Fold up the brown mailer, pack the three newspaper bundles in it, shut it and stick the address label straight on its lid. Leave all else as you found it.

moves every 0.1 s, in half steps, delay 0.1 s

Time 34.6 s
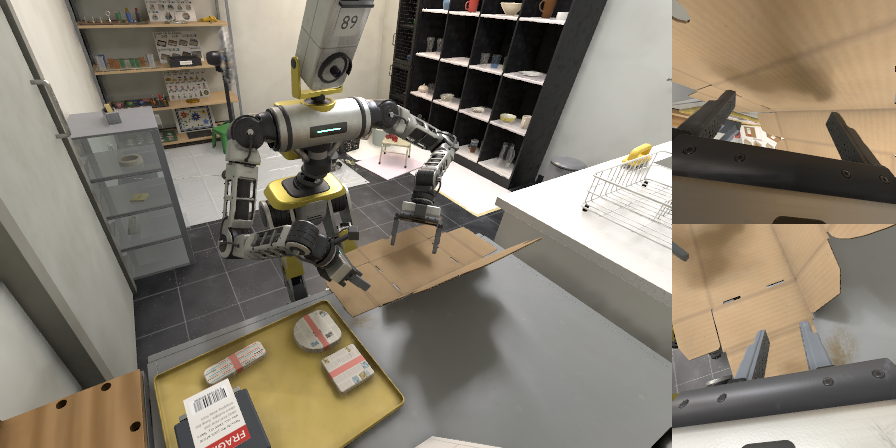C534 R519645405564575517539488409038e433640433 L557649444479568430596500471110e599612547

R526502521469440508500 L500500500
R526502521471440507503
R526504521471440507500
R523504519469442508504
R525504519468442506500
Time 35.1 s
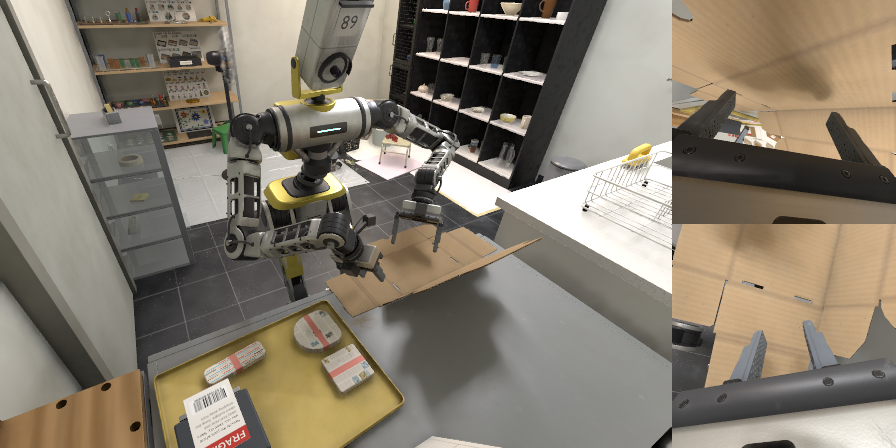C534 R526646410546585526582471451049e442633424 L557649444479568430596500471110e599611548

R525504519470442505504
R525504517471442507500
R525502517469442508504
R524502515469442508500
R529504516471446509510
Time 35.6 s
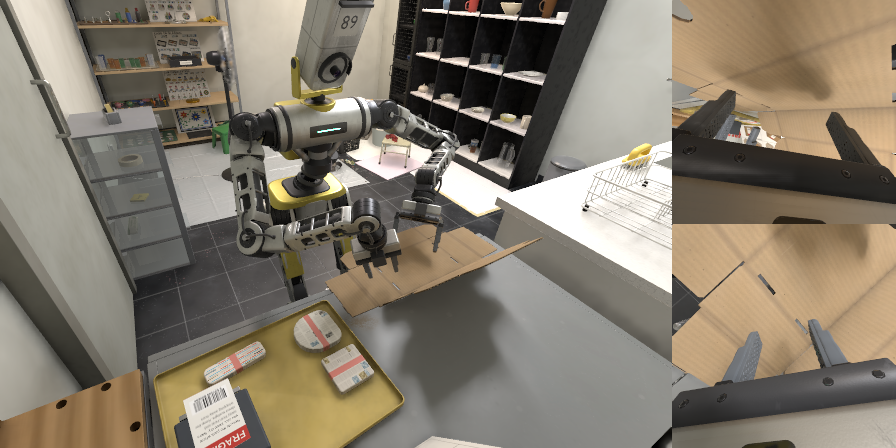C534 R533647415527595519595471512057e452625418 L557649444479568430596500471110e599611548

R540508521472454513500
R555514530476466520517
R574524540480480528500
R571524538482492527500
R538512522
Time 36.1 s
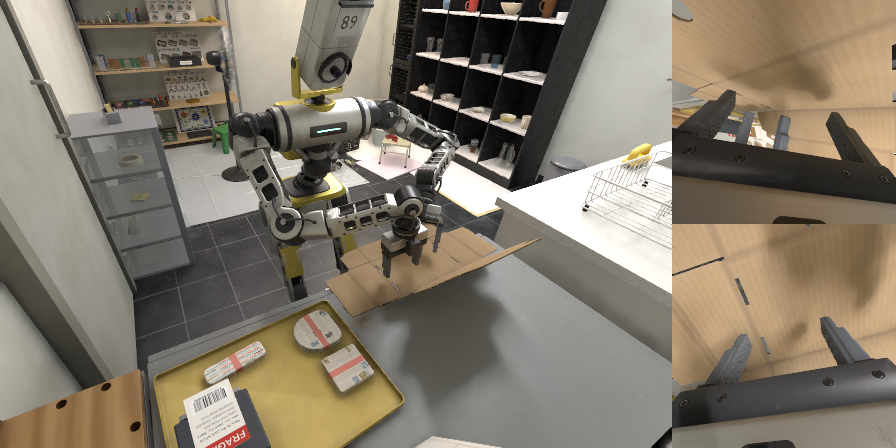C534 R548651423503600503588496548084e473616420 L557649444479568430596500471110e599611548

R509502504
hold
hold
R500502502500500500500 L500502500
Re500492498 L500502500e500494498
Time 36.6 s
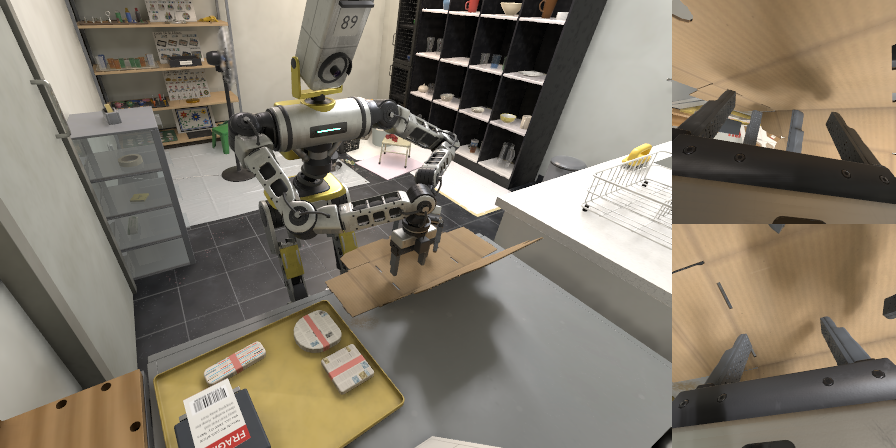C534 R551652425500600500588500548084e480613423 L557649444479568430596500471110e599611548

Re498488500 Le498490500
Re497486503 Le496486501
Re497484505 L500502500e494484501
Re498480507 Le492482502
R500502500e496478507 Le490480502
